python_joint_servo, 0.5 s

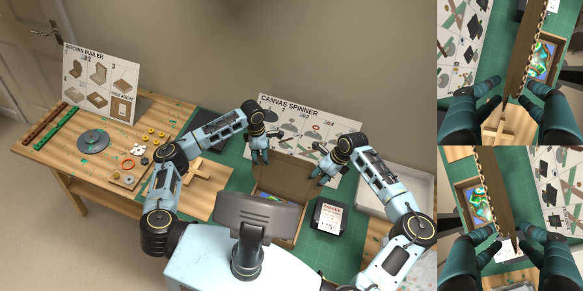R joints 90 31 -89 76 100 -80 60, 559 -103 228, 0 26 -96, 96 -26 -7, 28, tips 19 -22 131, 19 22 131, -19 22 131, -19 -22 131. L joints 74 27 -63 75 82 -94 59, 561 105 227, 0 -25 -97, -97 -25 7, 28, tips 19 22 131, 19 -22 131, -19 -22 131, -19 22 131. Torso joints 748. Base. Camera -227 -53 1270, 58 25 -78, 40 -92 0
right.servo_j([1.571, 0.549, -1.553, 1.328, 1.753, -1.398, 1.040])
right.gripper.move(0.028)
right.move_thumb(0.019, -0.022, 0.131)
right.move_index(0.019, 0.022, 0.131)
right.move_middle(-0.019, 0.022, 0.131)
right.move_ring(-0.019, -0.022, 0.131)
left.servo_j([1.289, 0.480, -1.106, 1.313, 1.426, -1.639, 1.022])
left.gripper.move(0.028)
left.move_thumb(0.019, 0.022, 0.131)
left.move_index(0.019, -0.022, 0.131)
left.move_middle(-0.019, -0.022, 0.131)
left.move_ring(-0.019, 0.022, 0.131)
torso.move(0.748)
base.move(0.000, 0.000, 0.000)

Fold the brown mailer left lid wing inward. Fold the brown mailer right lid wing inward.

right.servo_j([1.575, 0.547, -1.559, 1.346, 1.753, -1.391, 1.419])
right.move_ring(-0.019, -0.022, 0.130)
left.servo_j([1.275, 0.479, -1.085, 1.330, 1.410, -1.653, 1.396])
